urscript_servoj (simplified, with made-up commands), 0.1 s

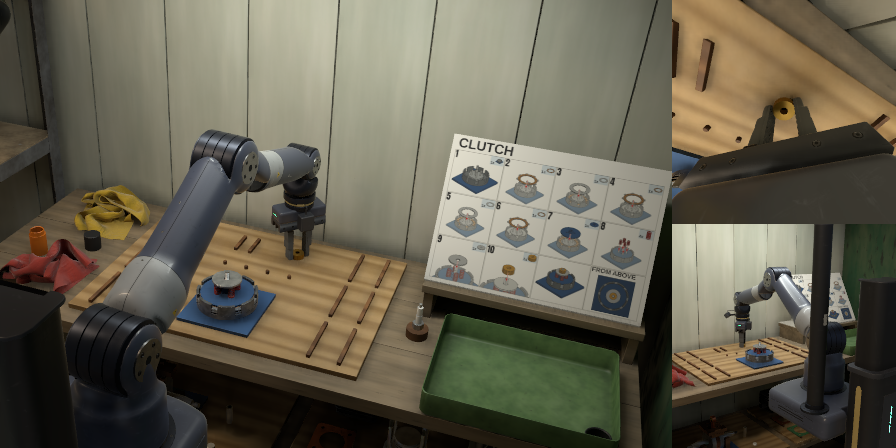R joints 6 67 40 0 73 -51, 696 -65 27, 1 -1 -100, 71 -70 1, 29. Torso joints 448. Base. Camera -720 -532 938, 84 23 -49, 29 -95 6
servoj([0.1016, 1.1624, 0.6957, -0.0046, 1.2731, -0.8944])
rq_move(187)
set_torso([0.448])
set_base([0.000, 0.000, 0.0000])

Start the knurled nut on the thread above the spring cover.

servoj([0.1008, 1.1181, 0.7035, -0.0045, 1.3080, -0.8938])
rq_move(201)
set_base([0.000, 0.000, -0.0001])
